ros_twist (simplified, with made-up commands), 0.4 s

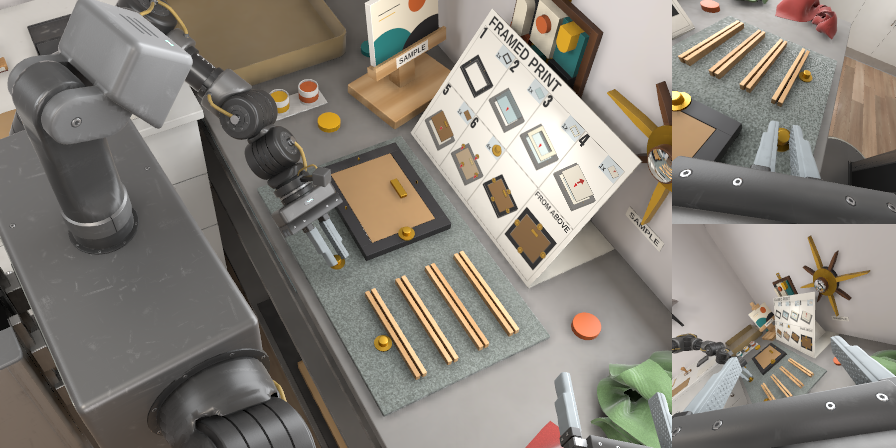R 470 -363 339, 55 82 -14, 77 -57 -27, 110. L 406 135 58, 12 -80 -59, -99 -15 1, 15. Base. Camera 4 -521 1165, 32 51 -80, 85 -52 0

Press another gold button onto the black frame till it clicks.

right_twist: {linear: {x: 0.000, y: 0.000, z: 0.000}, angular: {x: 0.00, y: 0.00, z: 0.00}}
right_gripper: {position: 0.110}
left_twist: {linear: {x: 0.177, y: 0.094, z: 0.027}, angular: {x: 0.00, y: 0.00, z: 0.19}}
left_gripper: {position: 0.000}
cmd_vel: {linear: {x: 0.000, y: 0.000}, angular: {z: 0.000}}
